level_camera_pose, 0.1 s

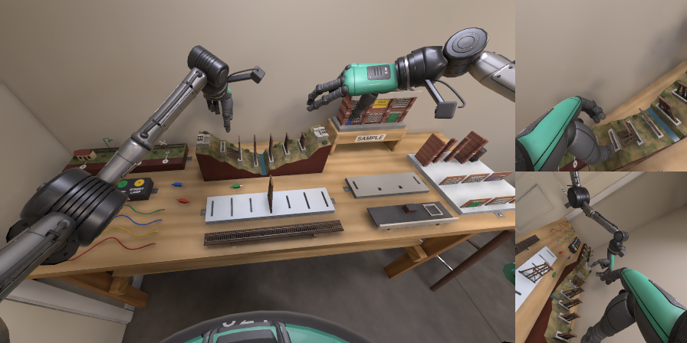R 185 246 433, -29 86 42, -95 -31 -2, 96, tips 15 -12 123, 24 105 124, 6 106 125, -10 40 67, -21 39 60. L -92 336 524, 0 100 0, 10 0 -100, 48, tips 15 -15 125, 24 -78 126, 6 -78 126, -10 -40 66, -21 -39 59. Base. Head -6 46. Camera 1437, 0 73 68, 100 0 0
R546562358471586542405469498096t500500500i500500500m500500500r500500500l500500500 L477584381500600500510500400048t500500500i500500500m500500500r500500500l500500500 B500500500 E500500

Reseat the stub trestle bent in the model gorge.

R545560354467589531406467495096r499500501 E501500
